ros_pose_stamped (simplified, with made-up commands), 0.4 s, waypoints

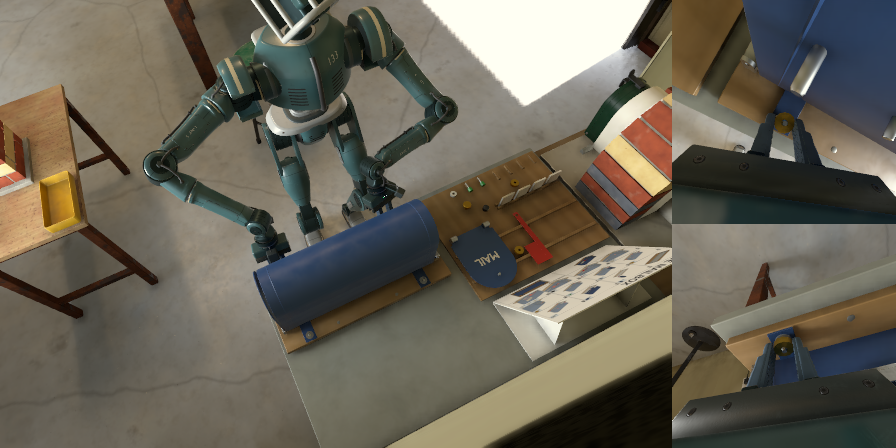R 451 -318 794, 29 0 -96, 8 100 2, 25. L 446 71 793, 39 6 -92, 28 -96 6, 26. Base. Camera 1047 -270 2023, -47 13 -87, 41 91 -9
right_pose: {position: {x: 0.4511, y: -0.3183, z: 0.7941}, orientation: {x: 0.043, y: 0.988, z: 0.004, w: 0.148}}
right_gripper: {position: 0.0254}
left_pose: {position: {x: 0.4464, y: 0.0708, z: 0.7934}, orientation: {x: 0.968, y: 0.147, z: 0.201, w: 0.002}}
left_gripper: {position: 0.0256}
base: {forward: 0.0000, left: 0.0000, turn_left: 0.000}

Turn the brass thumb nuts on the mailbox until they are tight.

right_pose: {position: {x: 0.4511, y: -0.3165, z: 0.7928}, orientation: {x: 0.370, y: 0.917, z: 0.057, w: 0.139}}
right_gripper: {position: 0.0169}
left_pose: {position: {x: 0.4465, y: 0.0708, z: 0.7914}, orientation: {x: 0.963, y: -0.182, z: 0.187, w: -0.065}}
left_gripper: {position: 0.0170}
base: {forward: 0.0001, left: 0.0002, turn_left: 0.000}
